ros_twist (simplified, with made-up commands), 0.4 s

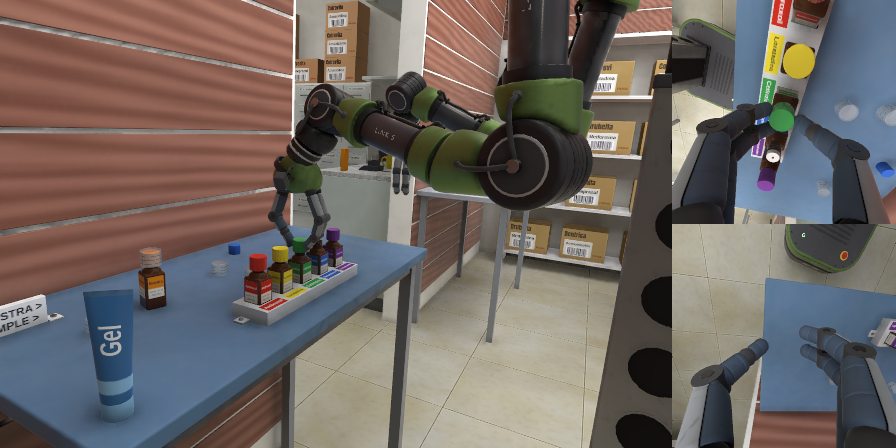R 477 -182 945, -3 6 -100, -42 90 7, 34, tips 0 -26 145, 12 25 147, -12 25 147. L 419 228 887, -6 -2 -100, 93 35 -6, 19, tips 0 18 144, 12 -20 147, -12 -16 146. Base. Camera -155 765 1091, 66 -72 -22, -73 -68 4

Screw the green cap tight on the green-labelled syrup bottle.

right_twist: {linear: {x: 0.000, y: 0.000, z: 0.000}, angular: {x: 0.00, y: 0.00, z: 0.00}}
right_gripper: {position: 0.034}
right_thumb: {thumb_x: 0.000, thumb_y: 0.000, thumb_z: 0.000}
right_index: {index_x: 0.000, index_y: 0.000, index_z: 0.000}
right_middle: {middle_x: 0.000, middle_y: 0.000, middle_z: 0.000}
left_twist: {linear: {x: -0.003, y: 0.002, z: -0.002}, angular: {x: 0.00, y: 0.00, z: 1.23}}
left_gripper: {position: 0.025}
left_thumb: {thumb_x: 0.000, thumb_y: 0.007, thumb_z: 0.001}
left_index: {index_x: 0.000, index_y: -0.004, index_z: 0.000}
left_middle: {middle_x: 0.000, middle_y: -0.006, middle_z: 0.000}
cmd_vel: {linear: {x: 0.000, y: 0.000}, angular: {z: 0.000}}
